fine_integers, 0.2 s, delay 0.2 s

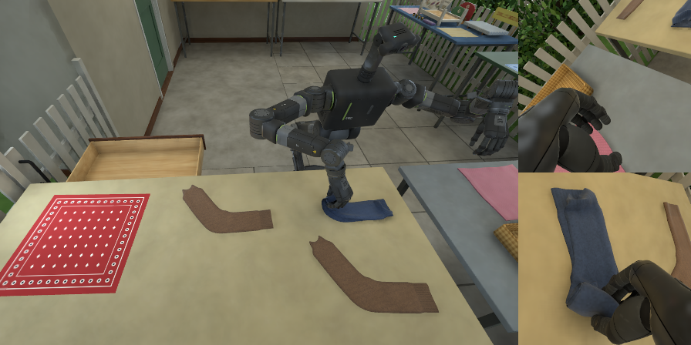R 509 -268 173, -23 -18 -96, 77 57 -29, 10, tips 15 33 125, 21 59 125, 4 57 125, -12 53 122, -27 55 109. L 446 331 294, 0 0 -100, -90 43 0, 40, tips 15 -20 124, 21 -74 125, 4 -74 125, -12 -75 122, -28 -76 109. Base. Camera 1008 -661 902, -68 14 -72, 18 98 2
50858,-26803,17260,-13426,-26646,3993,1001,1538,3286,12469,2069,5912,12513,385,5663,12506,-1211,5310,12214,-2717,5453,10941,44638,33134,29418,-16820,26511,2,3954,1532,-1977,12449,2085,-7427,12523,396,-7435,12544,-1230,-7505,12174,-2772,-7622,10940,0,0,0

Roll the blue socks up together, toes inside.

52590,-25023,18556,-10406,-26671,7383,704,1552,3515,12359,2070,5848,12497,397,5618,12443,-1204,5277,12202,-2706,5452,10942,44654,33169,29390,-16815,26507,3,3983,1522,-1988,12449,2097,-7463,12544,399,-7440,12541,-1227,-7509,12171,-2765,-7627,10937,-2,3,-1
